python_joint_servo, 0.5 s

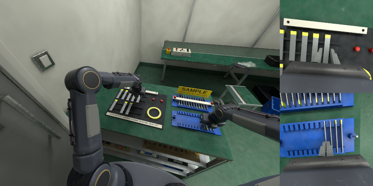R joints 29 23 23 110 -45 37 21, 472 -298 34, 27 0 -96, 1 -100 0, 2. L joints -3 41 7 86 -40 42 31, 604 164 45, 34 0 -94, -1 -100 0, 27. Torso joints 499. Base. Camera 52 19 636, 69 17 -70, 24 -97 0
right.servo_j([0.508, 0.395, 0.403, 1.928, -0.780, 0.648, 0.371])
right.gripper.move(0.002)
left.servo_j([-0.055, 0.715, 0.120, 1.503, -0.706, 0.730, 0.547])
left.gripper.move(0.027)
torso.move(0.499)
base.move(0.000, 0.000, 0.000)

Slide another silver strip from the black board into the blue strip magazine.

right.servo_j([0.501, 0.379, 0.369, 1.987, -0.847, 0.538, 0.431])
right.gripper.move(0.009)
left.servo_j([-0.054, 0.742, 0.102, 1.514, -0.720, 0.690, 0.563])
left.gripper.move(0.000)
